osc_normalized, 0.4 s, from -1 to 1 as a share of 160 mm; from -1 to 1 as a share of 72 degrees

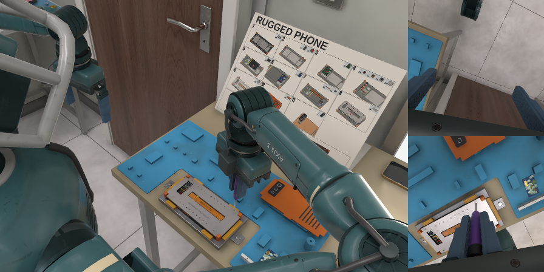R 394 -163 946, 0 0 -100, -26 -96 0, 14. L 306 231 982, 0 1 -100, -18 98 1, 110. Base. Camera 15 -400 1495, 55 49 -68, 68 -73 3

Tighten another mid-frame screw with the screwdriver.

[0.001, 0.002, 0.024, 0.000, -0.002, -0.221, 1.00, 0.000, 0.000, 0.000, 0.000, 0.000, 0.000, -1.00, 0.000, 0.000, 0.000]
